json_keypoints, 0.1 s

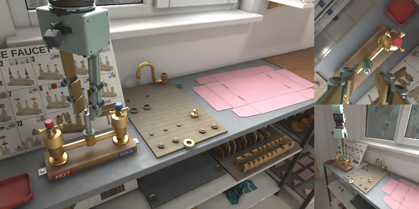R 618 524 954, 1 1 -100, 79 61 1, 39. Camera 109 617 1303, 71 -42 -56, -48 -87 5
{"arm": {"points": [617.0, 523.5, 1073.8, 594.0, 506.2, 953.6, 641.3, 542.3, 954.1]}}

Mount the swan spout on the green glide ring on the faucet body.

{"arm": {"points": [619.1, 520.1, 1097.8, 596.0, 502.9, 977.6, 643.5, 538.6, 978.1]}}
